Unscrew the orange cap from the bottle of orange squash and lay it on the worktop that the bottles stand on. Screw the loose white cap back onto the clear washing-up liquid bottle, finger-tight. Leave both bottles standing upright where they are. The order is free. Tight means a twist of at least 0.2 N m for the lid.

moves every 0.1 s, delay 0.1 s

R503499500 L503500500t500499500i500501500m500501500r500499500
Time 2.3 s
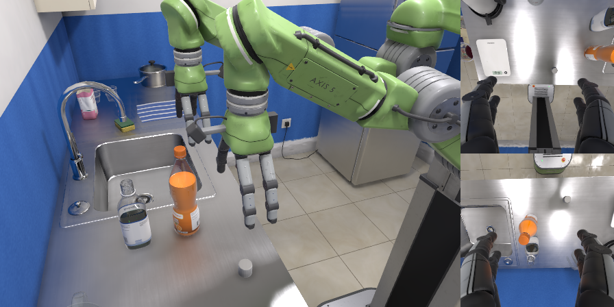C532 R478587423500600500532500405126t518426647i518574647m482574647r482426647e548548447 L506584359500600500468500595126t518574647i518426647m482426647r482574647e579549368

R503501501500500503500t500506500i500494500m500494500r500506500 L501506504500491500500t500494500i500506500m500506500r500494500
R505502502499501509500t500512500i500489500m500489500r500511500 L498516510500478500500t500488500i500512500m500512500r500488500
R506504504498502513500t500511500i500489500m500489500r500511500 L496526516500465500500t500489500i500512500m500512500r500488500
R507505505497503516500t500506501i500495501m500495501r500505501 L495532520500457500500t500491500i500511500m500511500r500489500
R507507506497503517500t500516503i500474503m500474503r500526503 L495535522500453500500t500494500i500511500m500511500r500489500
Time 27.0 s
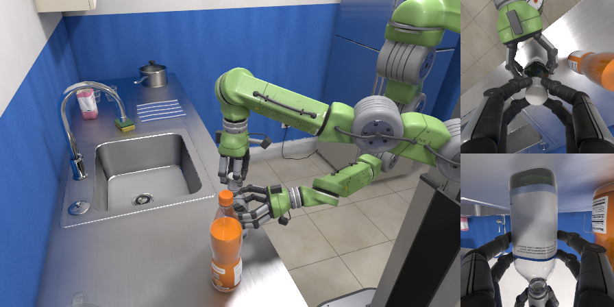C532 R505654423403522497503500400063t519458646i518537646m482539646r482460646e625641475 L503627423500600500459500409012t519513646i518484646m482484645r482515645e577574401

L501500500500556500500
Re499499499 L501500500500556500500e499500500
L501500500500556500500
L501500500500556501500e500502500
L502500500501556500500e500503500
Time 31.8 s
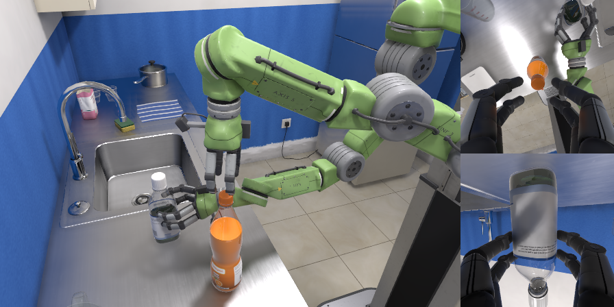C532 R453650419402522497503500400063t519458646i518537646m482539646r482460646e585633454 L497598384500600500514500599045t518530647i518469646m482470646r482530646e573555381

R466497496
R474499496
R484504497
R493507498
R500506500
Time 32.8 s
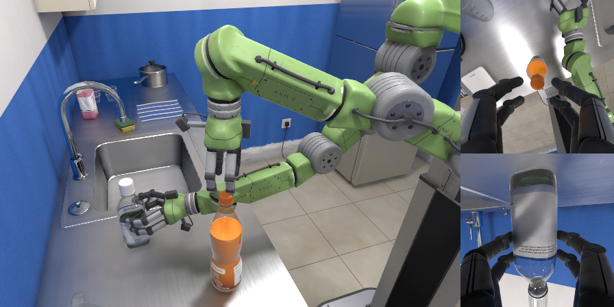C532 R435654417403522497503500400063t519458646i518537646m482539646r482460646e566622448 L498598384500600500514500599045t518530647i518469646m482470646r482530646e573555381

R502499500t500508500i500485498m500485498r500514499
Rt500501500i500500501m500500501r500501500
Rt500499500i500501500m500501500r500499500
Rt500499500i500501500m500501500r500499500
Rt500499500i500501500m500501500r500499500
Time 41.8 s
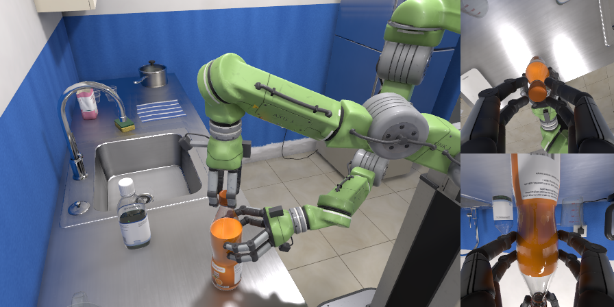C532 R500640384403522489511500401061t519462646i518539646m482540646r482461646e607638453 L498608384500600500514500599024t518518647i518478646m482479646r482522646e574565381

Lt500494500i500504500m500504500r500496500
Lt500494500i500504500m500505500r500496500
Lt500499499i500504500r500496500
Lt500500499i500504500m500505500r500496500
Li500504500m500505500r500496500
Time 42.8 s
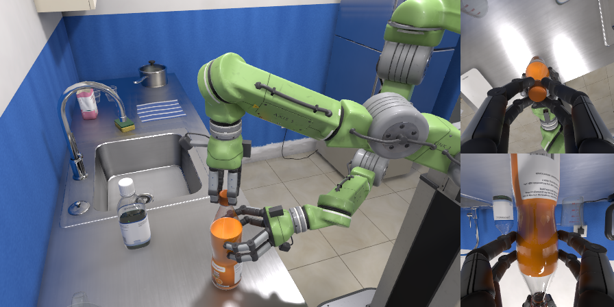C532 R500640385403522489511500401061t519462646i518538646m482539646r482461646e607638453 L498608384500600500514500599009t518513647i518488647m482486647r482514647e574565381

R501499500 Lt500494498i500508497m500509497r500488496
Lt500489495i500514493m500516493r500482492
Lt500488495i500516492m500517492r500481492
Li500516492r500483492
Lm500516493r500483492
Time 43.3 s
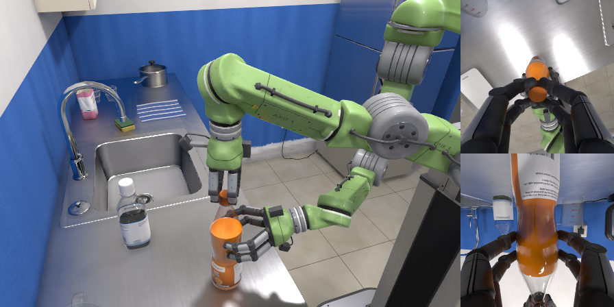C532 R500640385403522489511500401061t519462646i518538646m482539646r482461646e607638453 L498609384500600500514500599002t519510645i518491645m482489645r482511646e574565381

Lt499491496r500483492
Lr500482492
L502497500t499490495i500516492m500516492
Lm500517492r500481491
Li500517492
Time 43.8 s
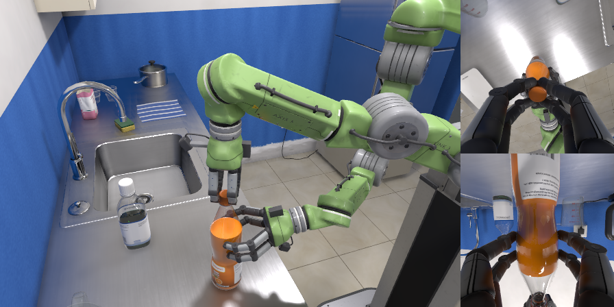C532 R500640385403522489511500401061t519462646i518538646m482539646r482461646e607638453 L498609384500600500514500599002t519509645i518491645m482490645r482511646e574565381

Lt499489495i500518491m500519491r500480490
Lt499488494i500520490m500520490r500478489
L503497501500492500500t499487493i500520489m500521489r500477488
L503497501500479500500
L502497500500470500500
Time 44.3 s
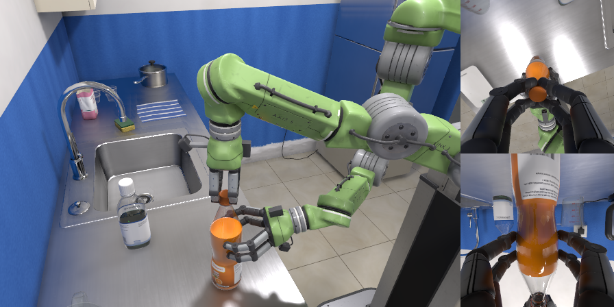C532 R500640385403522489511500401061t519462646i518538646m482539646r482461646e607638453 L498609384500600500506500600000t519508645i518492645m482491645r482510646e573565381

L502497500500466500500t499487494i500520489m500521489r500478489
L503496500500465500500
L503496500500464501500
Ri500471493m500471494e498500497 L503496500500471501500e499500500
L503496500500485500500
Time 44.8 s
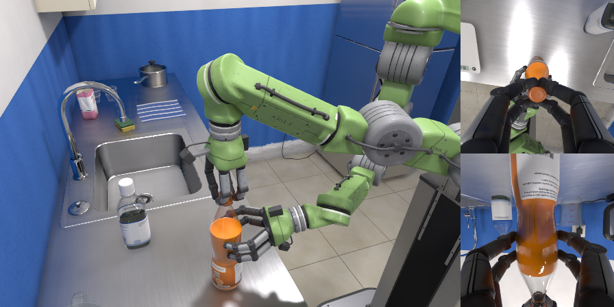C532 R500640384403522487513500401060t518462646i518538646m482539646r482461646e607638453 L498609384500600500450499586000t519508645i518493645m482491645r482508645e573568381

L503497500
L502497500499499500500
hold
L503497500
hold
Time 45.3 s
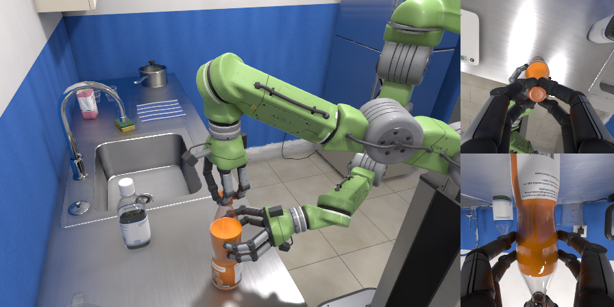C532 R500640385403522489512500401060t518462646i518538646m482539646r482461646e607638453 L498609384500600500443500582000t519507645i518493645m482491645r482508646e572567381

hold
L502497500500478500500
L502497500500456500500e497500499
L503496500500446501500e498499499
L503497500500446501500e499499499
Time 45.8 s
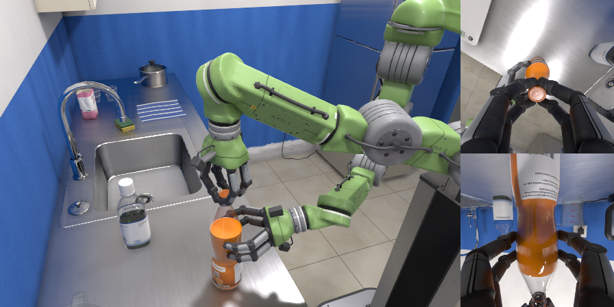C532 R500640385403522489512500401060t518462646i518538646m482539646r482461646e607638453 L498608384500600500416500554000t519507645i518493645m482491645r482508646e572568381

L503497500500446500500e498498500
L503497500500446500500e497497500
L503496500500446500500e498496500
L502496500500446500500e498497500
L502497500500445500500e498497500
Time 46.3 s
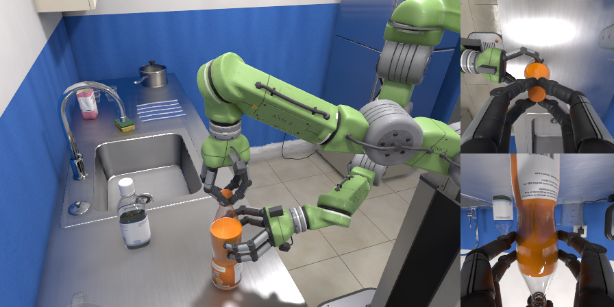C532 R500640385403522489512500401060t518462646i518538646m482539646r482461646e607638453 L498608384500600500408500460000t519507645i518493645m482491645r482508646e572568381

L503496500500445500500e498497500
L503496501500446500500e498497500
L503496500500446500500e498498500
L503496500500446500500e498498500
L503496500500445500500e498498500
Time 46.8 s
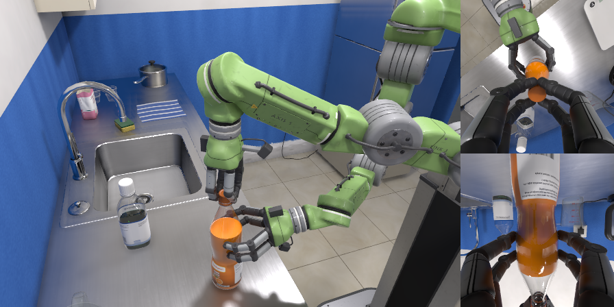C532 R500640385403522489512500401060t518462646i518538646m482539646r482461646e607638453 L498608384500600500482500402000t519507645i518492645m482491645r482508646e572568381

L502496500500445500500e498497500
L502496500500446500500e498496500
L503496500500446500500e498497500
L503496500500446500500e498498500
L503496500500446500500e498497500
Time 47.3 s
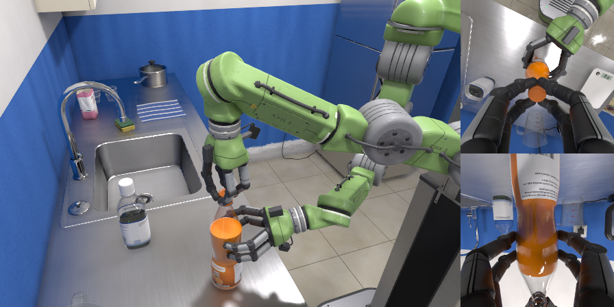C532 R500640385403522489512500401060t518462646i518538646m482539646r482461646e607638453 L498608384500600500572500430000t519507645i518492645m482491645r482508646e572568381

L503496500500446500500e499497500
L503496500499446501500e498498500
L503496500499445501500e498499500
L503496500500445500500e498500499
L503497500501449500500
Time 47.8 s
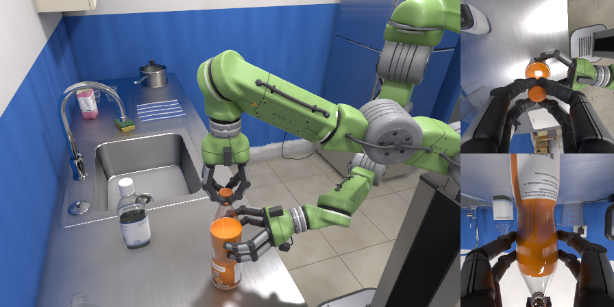C532 R500640385403522489511500401060t518462646i518538646m482539646r482461646e607638453 L498607384500600500598500521000t519507645i518493645m482492645r482508646e572568381

L502498500500468500500
L501496500500488500500
hold
L502498500
L503499500
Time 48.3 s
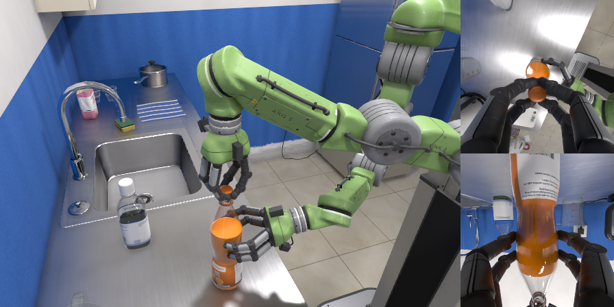C532 R500640385403522489511500401060t518462646i518538646m482539646r482461646e607638453 L498606384500600500583500556000t519507645i518493645m482492645r482508646e571568381

hold
hold
hold
hold
L502500500
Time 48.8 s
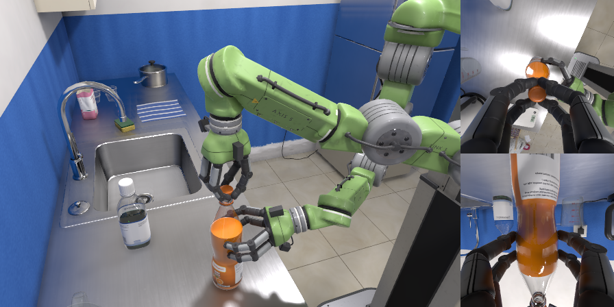C532 R500640385403522489511500401060t518462646i518538646m482539646r482461646e607638453 L498606384500600500583500556000t519507645i518493645m482492645r482508646e572568381

hold
L501500500
hold
hold
hold
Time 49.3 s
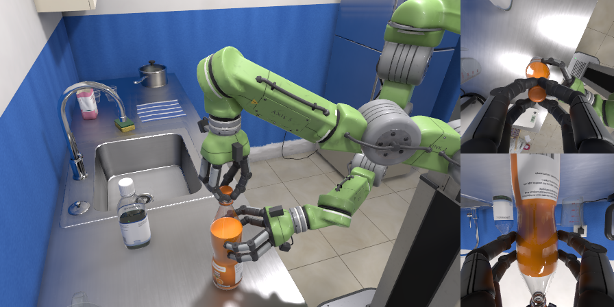C532 R500640385403522489511500401060t518462646i518538646m482539646r482461646e607638453 L498606384500600500583500556000t519507645i518493645m482492645r482508646e571568381

L503486500500501500500
L504473498500503500500
L511471483500510500500
R501498501 L519482468500516500500
R500492502 L521506463500517500500
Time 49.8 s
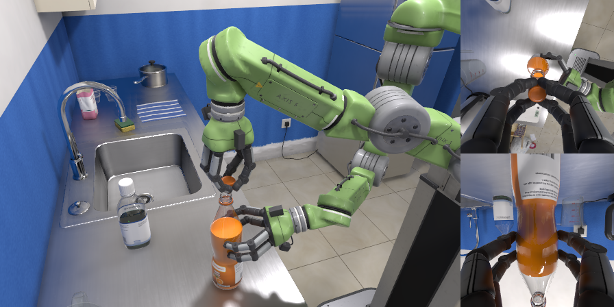C532 R500640385403522489512500401060t519462646i518538646m482539646r482461646e607638453 L500597380500600500588500548000t519507645i518493645m482492645r482508646e573561380

R497486505 L519528469500516500500
R490484514 L515546477500514499500
R485488524 L511552484499511499500e510541492
R480493533e498501505 L508556492499509500500e507543495
R477493539e498497512 L506555498500509500500
